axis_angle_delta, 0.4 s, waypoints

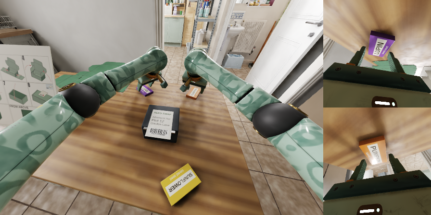R 788 -124 30, 44 -22 -87, 43 90 0, 65. L 784 150 32, 37 39 -85, -71 70 1, 64. Base. Camera 281 8 356, 73 7 -68, 10 -100 0

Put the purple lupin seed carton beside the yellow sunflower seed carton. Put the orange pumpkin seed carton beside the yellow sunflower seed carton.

right position: 0.0 0.0 -1.4; rotation: 0.39 -0.58 -0.71 0.4; gripper: 6.5
left position: -0.1 0.0 -1.5; rotation: -0.66 -0.74 -0.13 0.1
base: 0.0 0.0 0.0
